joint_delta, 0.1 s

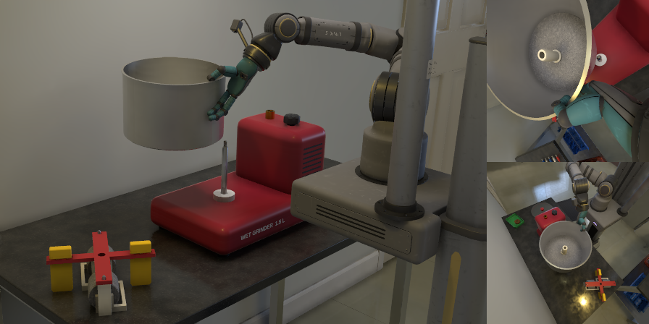R joints 68 80 108 129 118 -54 -34, 400 200 364, 5 98 -19, 26 -20 -94, 40, tips 33 39 73, 9 88 102, 1 95 104. Torso joints 587. Base. Camera -679 1227 731, 65 -69 -33, -72 -70 4

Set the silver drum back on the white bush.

R603568569533567406377499t493497497i510498502m503495501 B500500500
